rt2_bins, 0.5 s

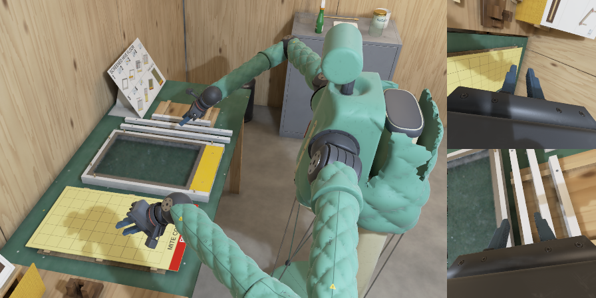R 721 -375 115, 67 -1 -74, 0 -100 1, 48. L 663 470 306, 82 0 -58, 58 0 82, 20. Base. Camera 238 1210 1244, 14 -77 -62, -98 -19 2

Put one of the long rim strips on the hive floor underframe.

0 128 128 128 128 128 128 143 128 128 128 128 128 128 209 145 130 128
